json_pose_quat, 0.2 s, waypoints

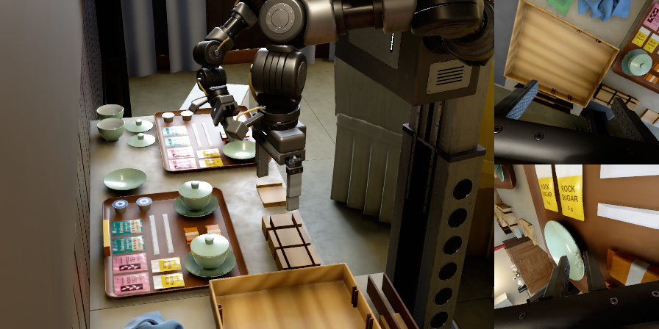R 334 -379 31, -4 77 -64, 3 -64 -77, 23. L 564 387 345, 0 0 -100, 0 -100 0, 110. Base. Camera 1005 1289 949, -34 -80 -49, -92 39 0
{"right": {"position": [0.334, -0.379, 0.031], "rotation": [0.423, -0.906, -0.022, 0.012], "gripper": 0.023}, "left": {"position": [0.564, 0.387, 0.345], "rotation": [0.000, 1.000, 0.000, 0.000], "gripper": 0.110}, "base": [0.000, 0.000, 0.000]}

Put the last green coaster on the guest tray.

{"right": {"position": [0.339, -0.394, 0.050]}}
